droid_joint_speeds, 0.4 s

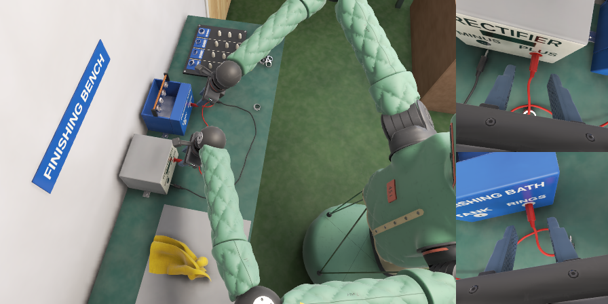R joints -40 109 36 118 -111 61 65, 743 -500 91, 52 -14 -84, -26 -97 1, 40. L joints 102 7 -100 92 -112 70 77, 813 -253 92, 53 -15 -84, -26 -97 1, 43. Torso joints 530. Base. Camera 661 264 1187, -1 -43 -90, -100 6 -2

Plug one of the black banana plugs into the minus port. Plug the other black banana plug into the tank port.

[0.13, -0.39, -0.12, 0.44, -0.86, 0.25, 0.43, 0.57, 0.00, 0.31, -0.14, 0.44, -0.67, -0.25, 0.29, 0.56, -0.003, 0.000, 0.000, 0.000]
